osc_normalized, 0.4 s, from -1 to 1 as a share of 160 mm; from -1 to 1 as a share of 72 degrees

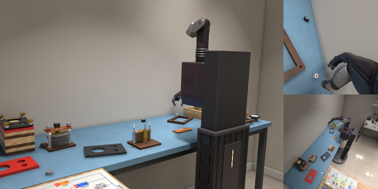R 570 -359 87, 10 -11 -99, 77 64 0, 39, tips 13 13 105, 20 65 106, 5 65 106, -8 34 55, -17 33 50. Base. Camera -837 1026 455, 80 -59 -15, -59 -81 1

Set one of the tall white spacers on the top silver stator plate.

[0.085, -0.048, -0.177, 0.076, 0.051, -0.109, 0.78, 0.009, 0.143, -0.042, -0.006, -0.072, -0.016, 0.000, -0.071, -0.026, -0.004, 0.000, -0.005, -0.003, 0.000, -0.009, 0.000, 0.000, 0.000]
